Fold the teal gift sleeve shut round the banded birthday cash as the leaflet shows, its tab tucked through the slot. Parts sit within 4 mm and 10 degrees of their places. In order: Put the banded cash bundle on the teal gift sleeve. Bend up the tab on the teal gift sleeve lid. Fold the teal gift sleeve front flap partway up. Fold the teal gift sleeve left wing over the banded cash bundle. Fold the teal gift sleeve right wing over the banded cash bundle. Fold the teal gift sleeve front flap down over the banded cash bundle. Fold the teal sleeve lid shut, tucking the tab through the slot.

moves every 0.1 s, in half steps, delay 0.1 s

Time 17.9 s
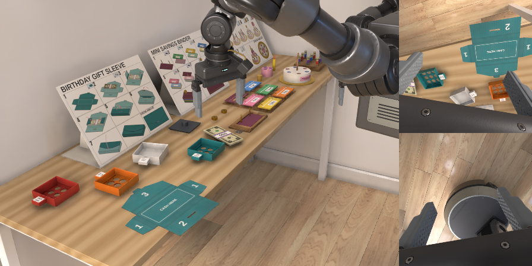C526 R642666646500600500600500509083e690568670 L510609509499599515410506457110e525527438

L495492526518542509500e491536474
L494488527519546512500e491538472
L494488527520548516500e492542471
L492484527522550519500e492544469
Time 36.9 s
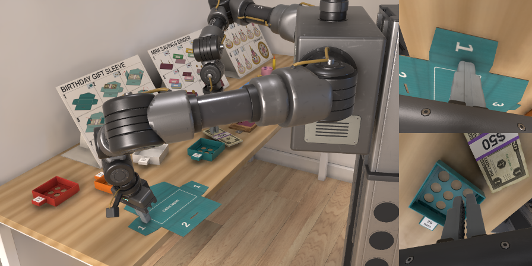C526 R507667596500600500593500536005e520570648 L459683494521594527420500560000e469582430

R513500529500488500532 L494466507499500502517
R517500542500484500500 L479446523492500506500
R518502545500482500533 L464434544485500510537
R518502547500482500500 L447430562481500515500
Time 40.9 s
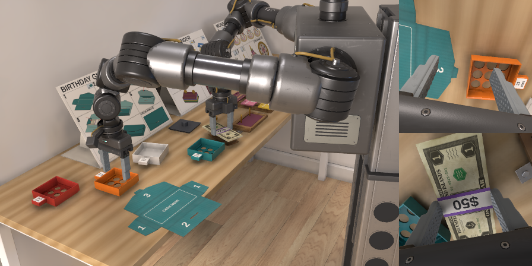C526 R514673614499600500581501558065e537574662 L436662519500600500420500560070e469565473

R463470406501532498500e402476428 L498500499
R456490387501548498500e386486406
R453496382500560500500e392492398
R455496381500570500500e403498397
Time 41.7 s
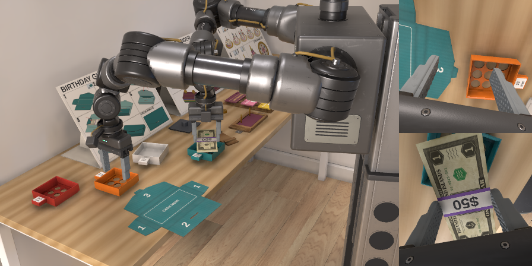C526 R499667573500600501599500488065e502571624 L436662519500600500420500560070e469566473

R455496383500570500500
R457496383500558500500
R455496383499546502500
R454498385499526502500e475490385
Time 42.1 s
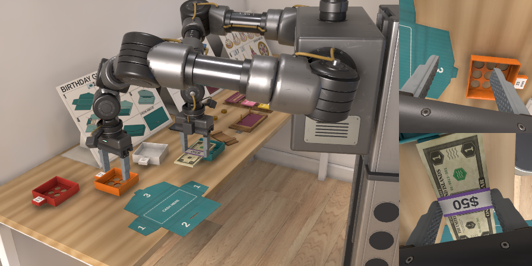C526 R490666550500600501584500446065e493573602 L436662519500600500420500560070e469566473

R455498383e482476374
R454496385e490480376
R456498385e498498385
R456504392e503510390
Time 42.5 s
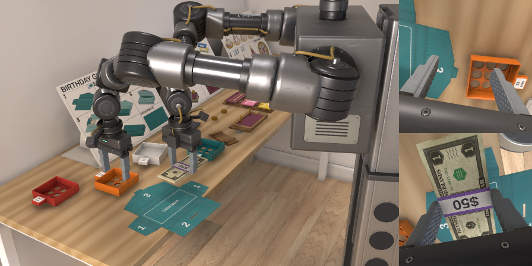C526 R481666527500600501580500440065e491570578 L436662519500600500420500560070e469565473

R461512403e510520395
R473522436
R490538470
R497526495
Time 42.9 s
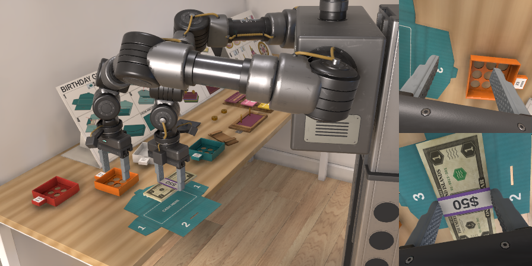C526 R474669511500600501580500440065e492575563 L436662519500600500420500560070e469566473

R499514502
hold
hold
hold
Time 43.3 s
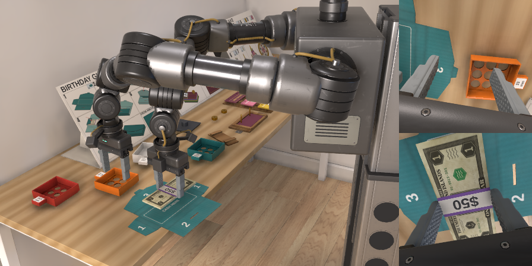C526 R474672511500600500580500440065e492576562 L436662519500600500420500560070e469566473

R499516502
R498534506
R498550506498500499500
R498552506
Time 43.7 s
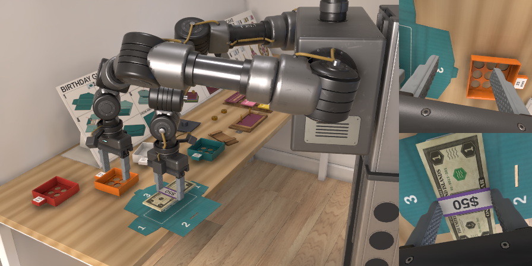C526 R474676511500600500580500440065e492580562 L436662519500600500420500560070e469566473

R499542504
R499528502
R500512500
R502504501500500500515
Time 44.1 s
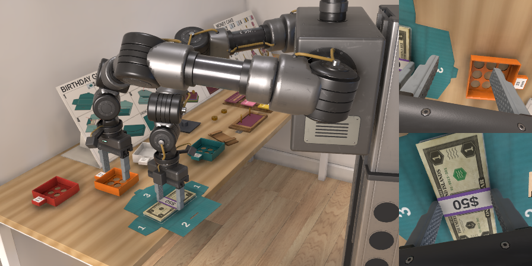C526 R474684512500600500580500440065e493585562 L436662519500600500420500560070e469566473

hold
hold
hold
hold
hold
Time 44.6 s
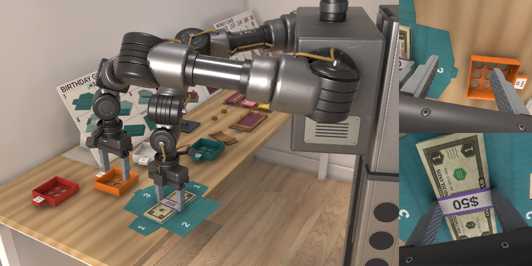C526 R474684512500600500580500440077e493585562 L436662519500600500420500560070e469566473

hold
hold
R501484502499500502495
R504468507499500502477
R507468519
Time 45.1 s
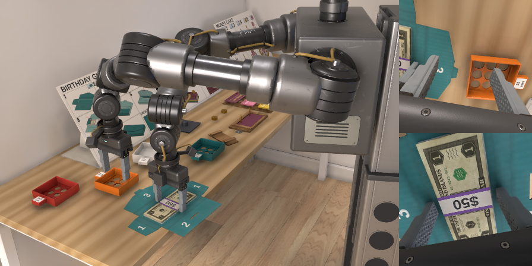C526 R474682512499600499580500440080e492583564 L436662519500600500420500560070e469566473

R509482528498500499462 L504502501
R508492531490498507500 L513514499498500499500
R506496529479500517473 L527528501499500498500
R504496528468500524500 L545548503499500498500
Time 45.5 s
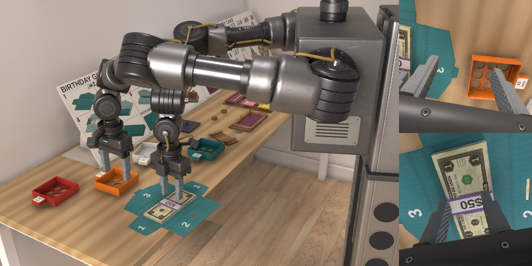C526 R475678517496600495580500440033e491581576 L437663519500600500420500560070e469567473

R505496526461500528482 L561564505499500498500
R505494526461500526500 L562572503499500498500
R507498525469500522492 L549568502499500498500
R505508520481500515500 L529558500
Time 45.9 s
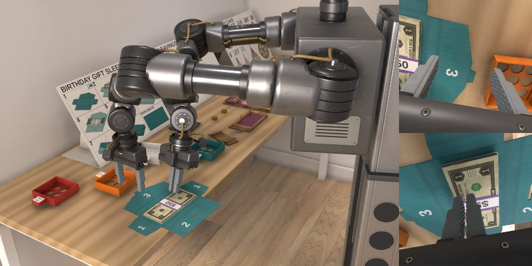C526 R476678522479594472580500440000e493587600 L448675520502600499420502560070e468575472

R505522512 L513546499
R503524505498500501500 L501532498
R502520501 L500522500
R500514500
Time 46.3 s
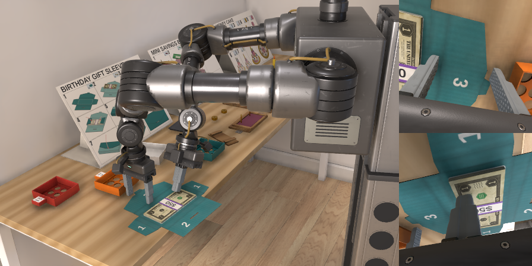C526 R477681525474591466580500440000e495592605 L451684520502600499420503560070e468581473

R500512500 L502504501
R500512500 Le500494506
L500504500
hold
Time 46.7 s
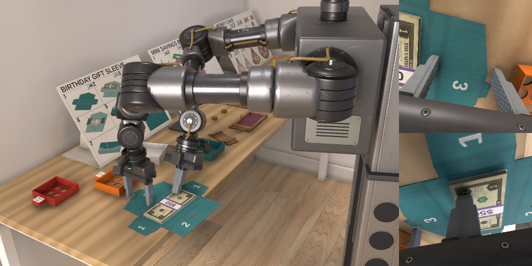C526 R477682525474590466580501440000e495592605 L451684520501600499420502559070e468580474

hold
R500516500 L504502499
L507502498
R500518500 L509502496
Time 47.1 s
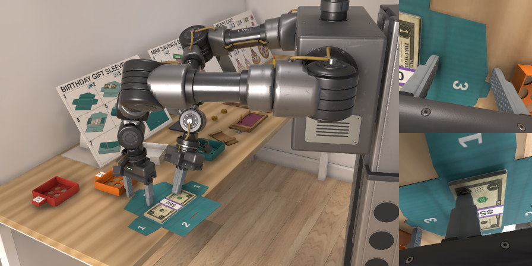C526 R477682525474590466580501440000e495592605 L451684520501600499420502559070e468580473

L507500496
hold
hold
L501498498
L501494498
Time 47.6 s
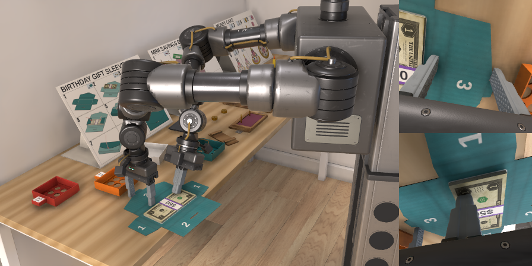C526 R477682525474590466580500440000e495592605 L452684520501600499420502559071e468580473

L501490498
L501490498
L498494501
L493500504
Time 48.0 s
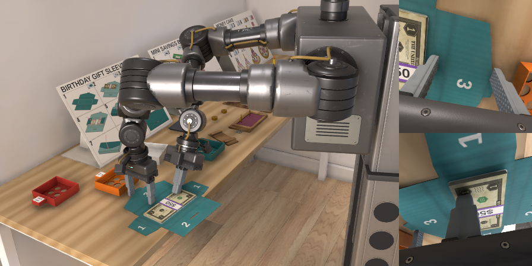C526 R477682525474590466580500440000e495592605 L452682519501600499420502560070e468578472

L493508504
L496514501
L501514498
L504508495
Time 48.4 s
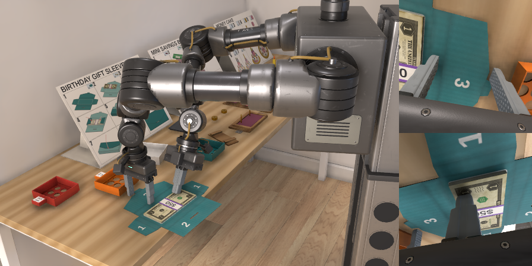C526 R477682525474590466580500440000e495592605 L452684520502600499420502560070e468580473

L504502495
L504500495
L501498496
L501496496
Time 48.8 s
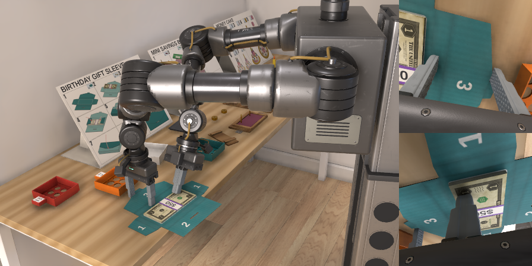C526 R477682525474590466580500440000e495592605 L452684520501600499420502560071e468580472

L501492498
L501490496
L501486496
L503484497
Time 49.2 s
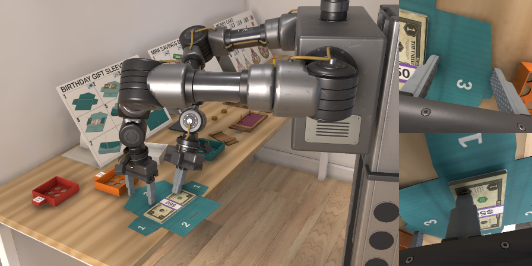C526 R477682524474590466580500440000e495592605 L452682519501600499420502560071e468578472

L503482497
L504482495
L506478495
L506476493
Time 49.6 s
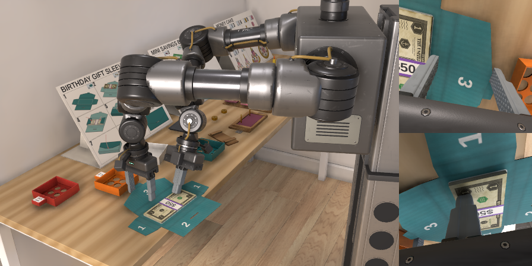C526 R477682524474590466580500440000e495592605 L453679519501600499420502560071e468575470

L509476492
L509474490
L514470487
L520466483
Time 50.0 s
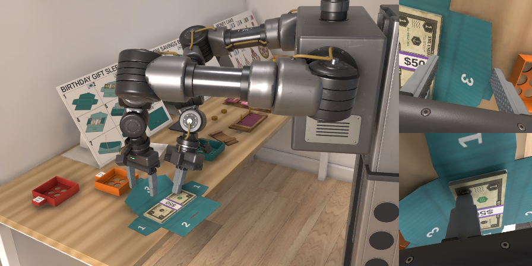C526 R477682524474590466580500440000e495592605 L455674517502600499420502560070e467571467

L527468479
L528472477500500500487
L506488495501500502500
L474504517503500505471
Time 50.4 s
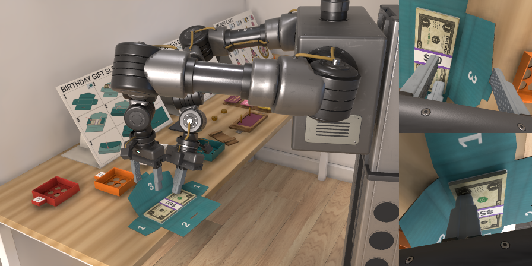C526 R477682524474590466580501440000e495592605 L460667514501600499420501560070e467567462

L452514538507500506500
L445518546508500509477e504514537
L454518551506500508500
L465520555505500506496
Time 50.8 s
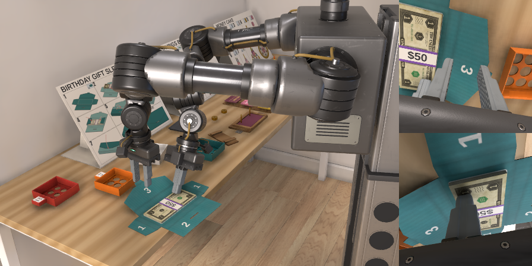C526 R477682524474590466580500440000e495592605 L452670521496600503420495559030e468570469

L482526549
L491532537500500500500
L498538520497500497500
L500538506497500497500
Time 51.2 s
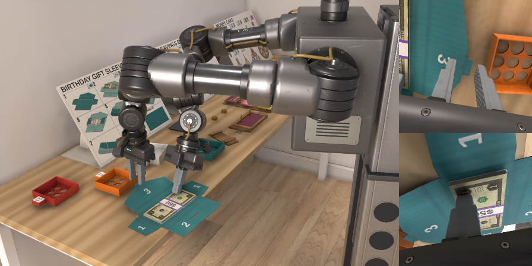C526 R477682524474590466580500440000e495592605 L449675529495600504420494559026e469575477

L505528497
L506516493
L504508495509500511500
L501506496517500521500
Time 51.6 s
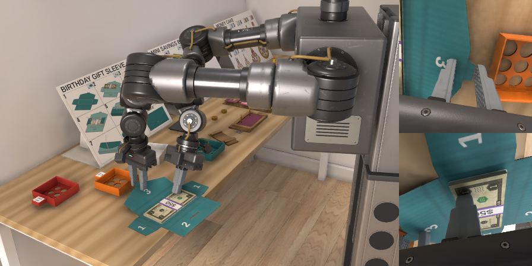C526 R477682524474590466580500440000e495592605 L450679529496600503420495559026e469578476

L503506497517500521500
L504510495511500514500
L506514493502500501500
L506516493494500492500
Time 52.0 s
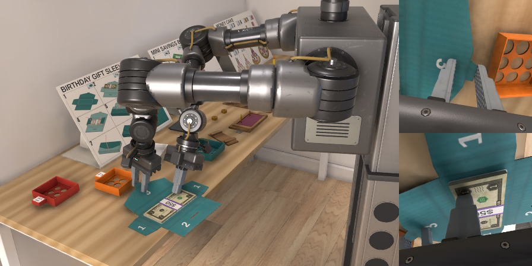C526 R477682524474590466580500440000e495592605 L450680529483598512421479558026e468579469

L506514495491500487500
L503512497491500487500
L503508497493500490500
L504506495494500492500
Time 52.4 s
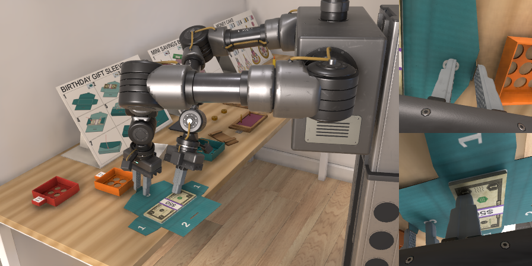C526 R477682524474590466580500440000e495592605 L451682528490599507420488559026e468580473

L504506495
L504506495497500495500
L506506493495500494500
L508506494494500492500
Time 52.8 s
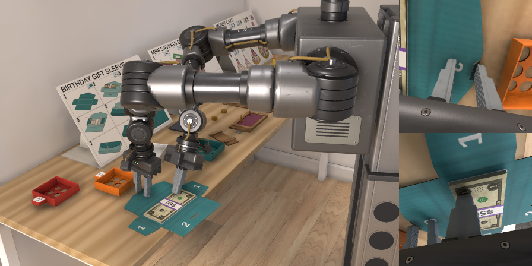C526 R477682524474590466580500440000e495592605 L452683527494600505420492559026e469580474

L508506494494500492500
L506506495494500492500
hold
hold
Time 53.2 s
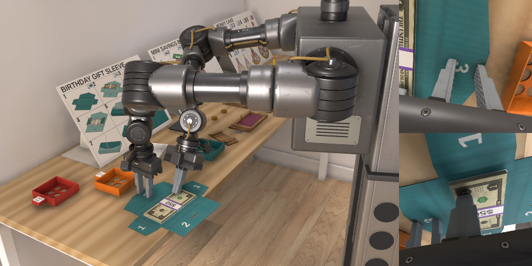C526 R477682524474590466580501440000e495592605 L454684526499600501420499559026e469581476

hold
L495482494
Re501512496 L495462488502500501507e495462482
Re498502491 L502444478503500503500
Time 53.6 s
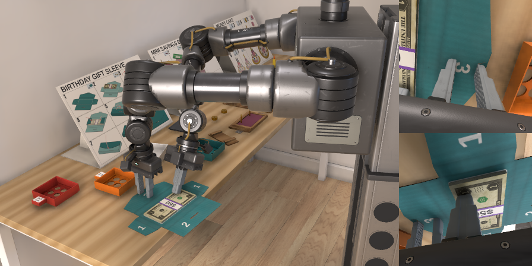C526 R477682524474590466580500440000e495592605 L454682525499600500420499560026e469578475

L518446466505500506512
L546464449506500508500
L569490435506500508508
L583506428507500506500
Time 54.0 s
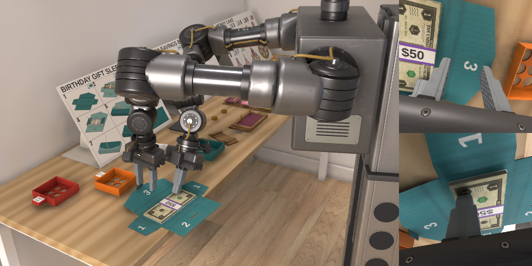C526 R477682524474590466580500440000e495591604 L460673518494600504420493559047e467571462

L583508428507500506508
L585510429505500506500e498504441
L585512429504500507507e500506456
L580516432506500508500
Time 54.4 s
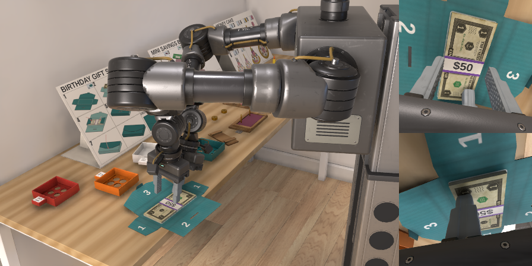C526 R477682524474590466580501440000e495591604 L476674504489599508420487559063e466572450

L572522440508500509500
L545534459508500509500
L520542481507500510500
L504544495
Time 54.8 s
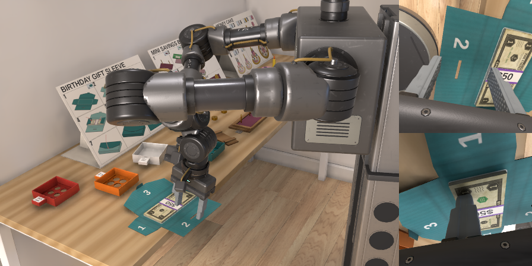C526 R477682524474590466580501440000e495591604 L489679494482598513421478558064e466580444

L498534499
L498520501
L498508499
hold
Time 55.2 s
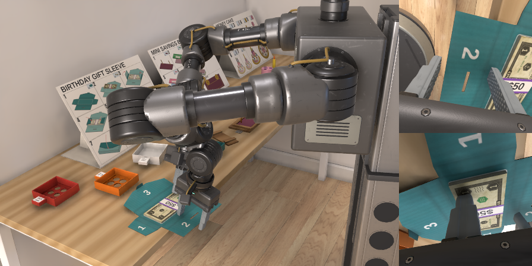C526 R477682524474590466580501440000e495591604 L489684494480597514422476558064e467585444

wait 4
L496502501
hold
hold
hold
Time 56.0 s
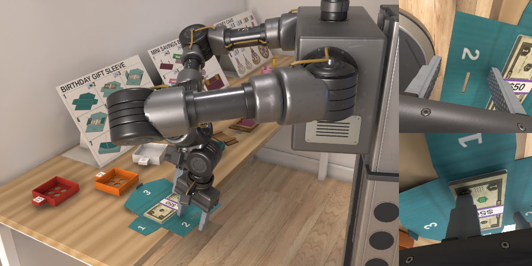C526 R477682524474590466580501440000e495591604 L489685494480597514422476558064e467585443

L494500505
L490496507
L489494509
L492492506
L495492503499500498500
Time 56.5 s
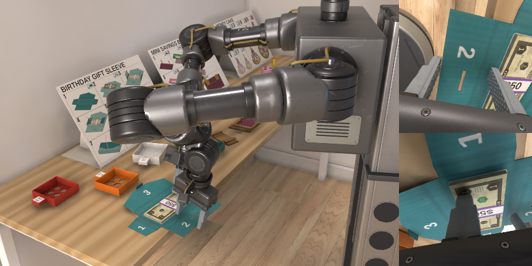C526 R477682524474590466580501440000e495591604 L488684495480597514422476558064e467584444

L495490503497500495500
L494492505494500492500
L494490505494500492500
L493490504494500492500
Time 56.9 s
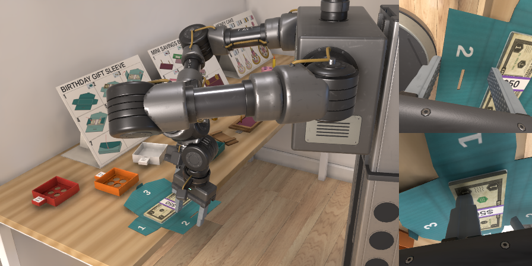C526 R477682524474590466580501440000e495591604 L487682495484598511421481559064e466581445

L493490504496500493500
L493488504495500490500
L493486504493500490500e499476512
L492484506493500490500e500470515
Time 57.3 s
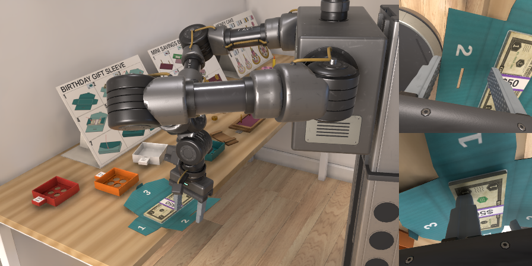C526 R477682524474590466580501440000e495591604 L487679495491599507420488559064e466577447

L490482505494500492500
L490478507496500493500
L487476509495500494500
L482474511
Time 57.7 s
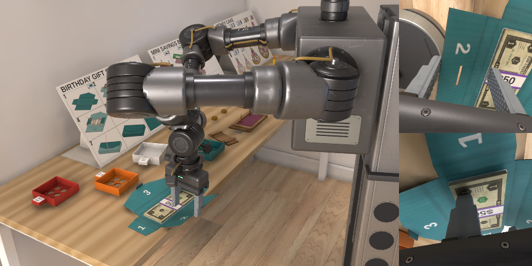C526 R477682524474590466580501440000e495591604 L486676496496600503420495560064e466572449

L477472514
L469472520
L464476525
L458482530
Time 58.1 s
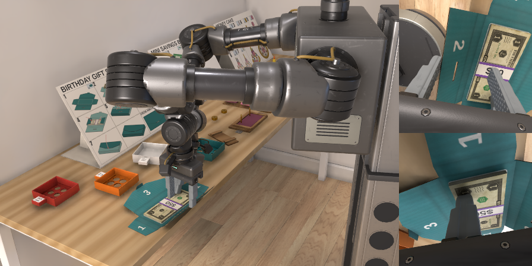C526 R477682524474590466580501440000e495591604 L481670499497600501420497560064e467567450

L455488533
L451496534
L450502536
L451512534
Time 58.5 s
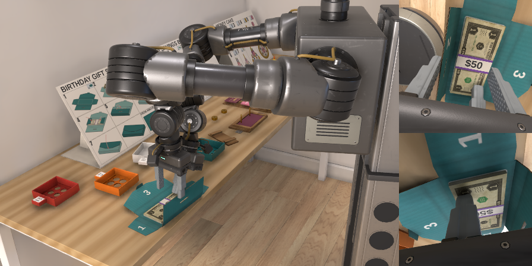C526 R477682524474590466580501440000e495591604 L473668506497600501420497560064e467566454

L456516531
L472514519
L487506509
hold
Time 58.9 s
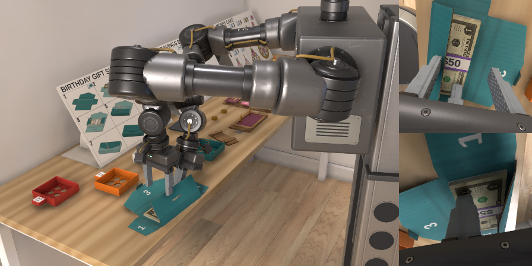C526 R477682524474590466580500440000e495591604 L466670511497600501420497560064e467568458

hold
L509500492e500490492
L519498485
L531494473
